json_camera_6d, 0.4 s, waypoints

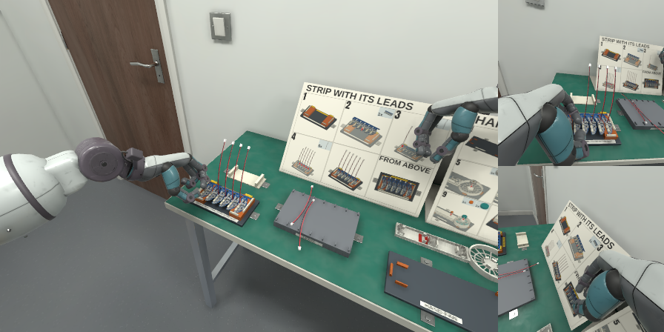R 438 -34 582, -22 88 41, -22 -46 86, 15, tips 21 40 153, 30 75 154, 6 75 154. L -128 72 650, 60 73 32, -32 59 -74, 4, tips 24 -41 134, 27 -76 135, 9 -54 93. Base. Camera 527, 0 -79 -61
{"right": {"position": [0.438, -0.034, 0.582], "rotation": [-0.952, -0.099, -0.291, -0.217, -0.457, 0.863], "gripper": 0.015, "thumb": [0.021, 0.040, 0.153], "index": [0.030, 0.075, 0.154], "middle": [0.006, 0.075, 0.154]}, "left": {"position": [-0.128, 0.072, 0.650], "rotation": [0.731, -0.346, -0.588, -0.322, 0.586, -0.744], "gripper": 0.004, "thumb": [0.024, -0.041, 0.134], "index": [0.027, -0.076, 0.135], "middle": [0.009, -0.054, 0.093]}, "base": [0.000, 0.000, 0.000]}

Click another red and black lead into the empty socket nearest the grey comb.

{"right": {"position": [0.438, -0.034, 0.582], "rotation": [-0.952, -0.098, -0.291, -0.217, -0.457, 0.863], "gripper": 0.014, "thumb": [0.022, 0.040, 0.153], "index": [0.030, 0.076, 0.155], "middle": [0.006, 0.075, 0.155]}, "left": {"position": [-0.078, 0.109, 0.602], "rotation": [0.638, 0.027, -0.770, -0.697, 0.445, -0.562], "gripper": 0.003, "thumb": [0.025, -0.041, 0.133], "index": [0.027, -0.076, 0.135], "middle": [0.009, -0.054, 0.092]}, "base": [0.000, 0.000, 0.000]}
